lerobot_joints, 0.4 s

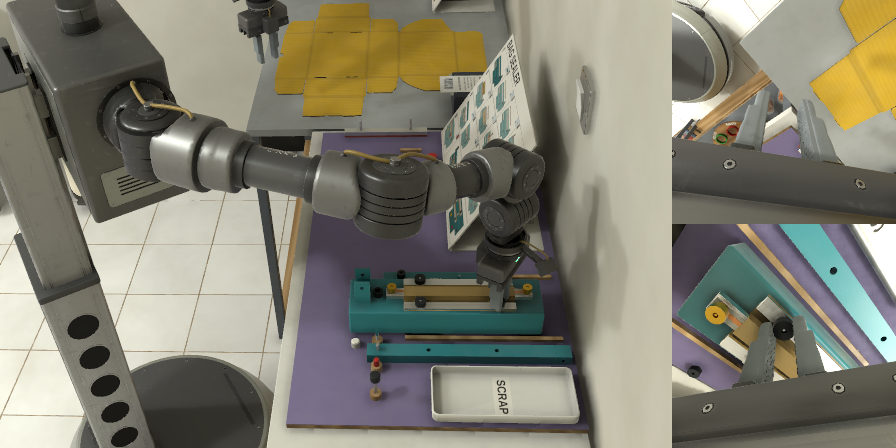R joints 87 54 -102 67 -75 4 166, 545 -537 896, 1 0 -100, -89 -46 -1, 19. L joints -60 143 39 107 -54 14 71, 510 341 985, 0 0 -100, 99 11 0, 28. Torso joints 772. Base. Camera -154 -1331 1973, 33 68 -65, 88 -48 -6
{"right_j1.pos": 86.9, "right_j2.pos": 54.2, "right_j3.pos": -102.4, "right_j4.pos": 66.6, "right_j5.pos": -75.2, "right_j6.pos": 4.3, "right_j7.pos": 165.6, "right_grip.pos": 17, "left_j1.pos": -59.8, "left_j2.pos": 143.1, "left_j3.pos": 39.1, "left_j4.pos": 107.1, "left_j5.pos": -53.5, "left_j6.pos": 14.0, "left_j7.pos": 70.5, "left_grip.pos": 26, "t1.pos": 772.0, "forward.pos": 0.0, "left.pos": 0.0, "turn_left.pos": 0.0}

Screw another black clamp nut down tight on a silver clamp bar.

{"right_j1.pos": 87.2, "right_j2.pos": 54.1, "right_j3.pos": -102.5, "right_j4.pos": 66.6, "right_j5.pos": -75.5, "right_j6.pos": 4.4, "right_j7.pos": 165.6, "right_grip.pos": 31, "left_j1.pos": -59.8, "left_j2.pos": 143.1, "left_j3.pos": 39.1, "left_j4.pos": 107.2, "left_j5.pos": -53.5, "left_j6.pos": 13.9, "left_j7.pos": 70.5, "left_grip.pos": 26, "t1.pos": 772.1, "forward.pos": 0.0, "left.pos": 0.0, "turn_left.pos": 0.0}
